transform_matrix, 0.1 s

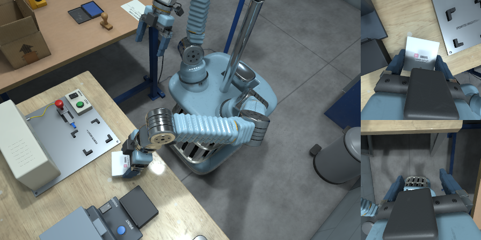R 365 -125 145, 44 8 -90, 18 -98 0, 94. L 656 151 34, 38 -23 -90, -51 -86 0, 78. Camera 768 439 775, -39 -35 -85, -76 64 9
right matrix: 0.880 0.181 0.438 0.365 0.162 -0.983 0.081 -0.125 0.446 -0.001 -0.895 0.145; gripper: 0.094
left matrix: 0.769 -0.512 0.383 0.656 -0.460 -0.859 -0.226 0.151 0.445 -0.003 -0.896 0.034; gripper: 0.078

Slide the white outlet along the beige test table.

right matrix: 0.834 0.273 0.479 0.409 0.236 -0.962 0.137 -0.089 0.498 -0.001 -0.867 0.130
left matrix: 0.685 -0.646 0.336 0.644 -0.579 -0.763 -0.286 0.153 0.441 0.002 -0.897 0.033; gripper: 0.068
